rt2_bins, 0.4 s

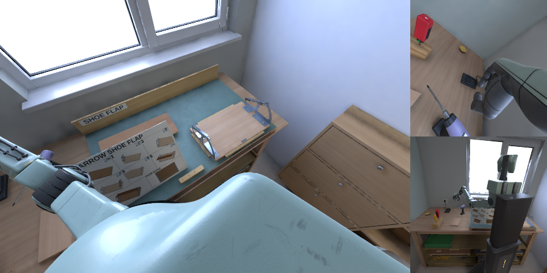R 835 262 286, 17 -4 -98, 53 85 6, 6, tips 23 38 129, 24 75 131, 8 52 89, -13 48 79. Base. Head -52 55. Camera 74 -56 795, 35 -45 -82, -79 -62 0

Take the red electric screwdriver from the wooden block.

0 128 128 128 128 128 128 155 128 105 143 128 155 143 126 147 163 128 128 128 128 128 128 128 128
